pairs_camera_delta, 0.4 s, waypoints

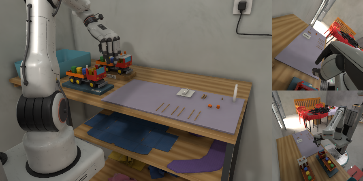R -123 -148 1085, 7 92 38, 82 16 -55, 5, tips 21 47 176, 22 87 178, 9 60 103, -14 58 93, -31 56 84. Base. Camera 465, -3 -92 -40

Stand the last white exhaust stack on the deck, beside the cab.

position x=+140 y=+22 z=-40 rotation rx=-0.1 ry=+0.3 rz=-0.5 grip=+1 thumb thumb_x=+0 thumb_y=+0 thumb_z=+0 index index_x=+0 index_y=+0 index_z=+0 middle middle_x=+0 middle_y=+1 middle_z=+3 ring ring_x=+0 ring_y=-1 ring_z=+0 little little_x=+0 little_y=+0 little_z=+0 | base forward=+0 left=+0 turn_left=+0.0
